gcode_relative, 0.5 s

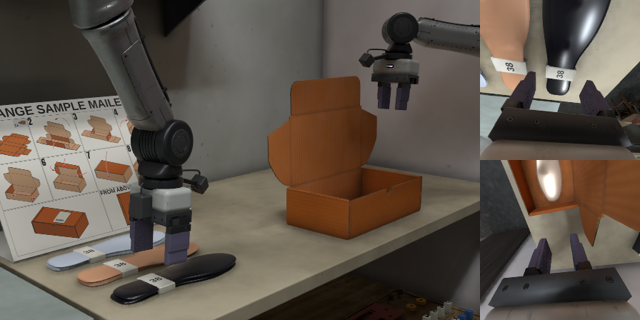R 295 -203 1034, -4 12 -99, 97 25 -1, 35. L 111 481 861, -2 8 -100, -97 -24 0, 76. Base. Camera -760 857 1193, 84 -51 -20, -52 -85 -1

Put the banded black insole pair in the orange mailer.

T2 G91 G1 X-2.1 Y6.4 Z-8.2 A0.0 B0.0 C0.2 S76.3
